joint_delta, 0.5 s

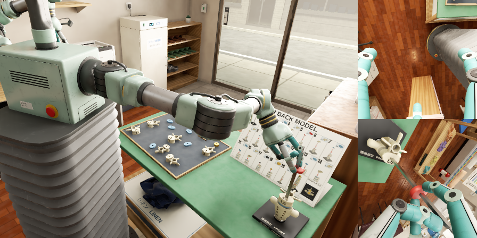R joints 91 111 -101 97 82 -110 139, 131 -810 259, -29 -62 -73, -28 -67 68, 29, tips 0 28 102, 20 6 149, -17 5 148. L joints 113 61 -75 122 -119 146 -79, 344 293 454, 0 0 -100, 0 -100 0, 142, tips 0 82 147, 71 -41 147, -71 -41 147. Torso joints 444. Base. Camera -592 -663 778, 82 28 -49, 34 -94 3

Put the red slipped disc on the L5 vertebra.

R503450314447406683541485t500500499i489498496m511498496 L498501501502500499502500 T501 B500500500
